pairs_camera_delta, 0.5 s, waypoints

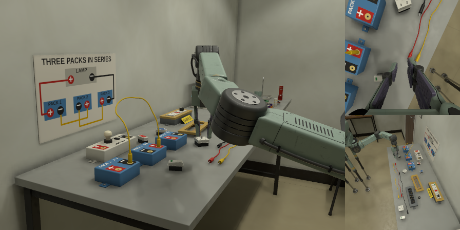R 103 52 1062, 0 93 37, 100 3 -7, 25. Base. Camera 388, 2 -98 -21

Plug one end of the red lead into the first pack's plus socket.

position x=+17 y=+45 z=+1 rotation rx=-14.0 ry=+20.2 rz=+8.6 | base forward=+0 left=+0 turn_left=+0.0
